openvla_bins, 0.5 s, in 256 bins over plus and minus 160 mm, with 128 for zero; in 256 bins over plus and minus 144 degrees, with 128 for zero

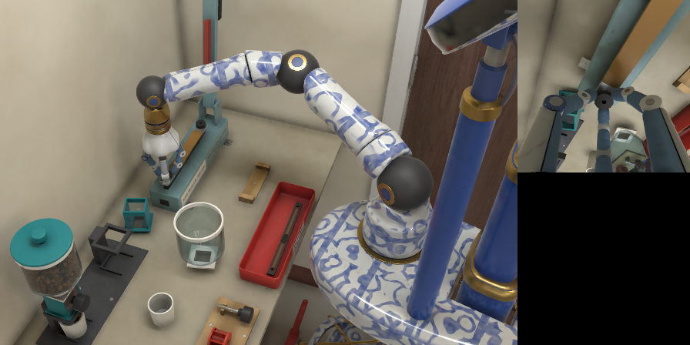R -232 1 1603, 2 72 70, 93 24 -27, 24, tips 0 -20 147, 18 10 147, -18 10 147. Base. Camera 2022, -1 -71 -71

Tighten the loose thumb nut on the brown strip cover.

128 128 128 129 161 160 12 128 139 123 117 122 121 140 120 120 128 128 128
